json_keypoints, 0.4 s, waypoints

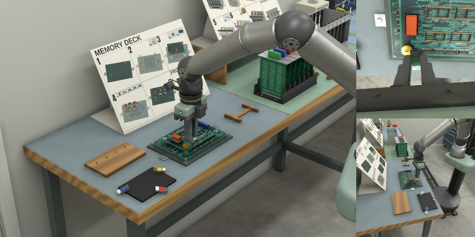R 601 83 74, 1 -1 -100, -21 -98 0, 14. Base. Camera -7 1537 1004, 36 -80 -48, -92 -40 -2
{"arm": {"points": [600.3, 83.4, 194.3, 604.6, 99.6, 74.2, 597.5, 65.9, 74.3]}, "base": [0.0, 0.0, 0.000]}

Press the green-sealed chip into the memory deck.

{"arm": {"points": [603.1, 43.6, 195.4, 598.9, 52.0, 75.3, 608.0, 34.1, 75.4]}, "base": [0.0, -0.1, 0.000]}
